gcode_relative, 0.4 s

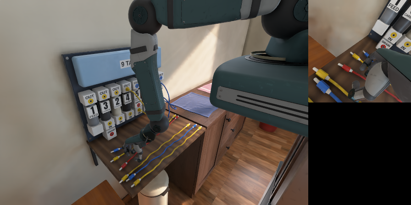R 426 229 30, -7 25 -97, 99 15 -3, 20, tips 17 21 107, 17 69 108, 7 44 74. Camera 13 476 550, 64 -62 -45, -70 -71 -2

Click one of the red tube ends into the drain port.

G91 G1 X2.7 Y-2.4 Z-4.9 A-0.3 B-1.6 C0.7 S13.6
M100 (thumb) 0.3 -2.3 0.3
M100 (index) 0.1 -0.7 0.6
M100 (middle) 0.0 -1.1 0.0
